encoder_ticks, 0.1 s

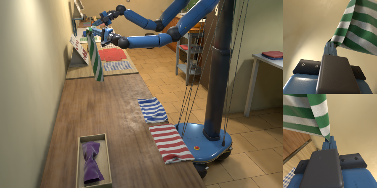R joints -7 40 80 -8 -56 -82, 833 -147 1282, 90 -1 -43, 43 0 90, 5. L joints -1 42 49 116 -39 166, 837 80 1282, 76 -58 28, 16 -25 -95, 2. Torso joints 836. Base. Camera 846 1639 1540, -18 -89 -42, -98 20 -2
1966,2508,2960,1953,1408,1113,5,2040,2520,2607,3365,1601,3936,2,836,0,0,2048

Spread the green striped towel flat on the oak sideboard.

1967,2528,2920,1953,1429,1115,0,2029,2537,2569,3426,1633,3940,0,836,0,0,2048
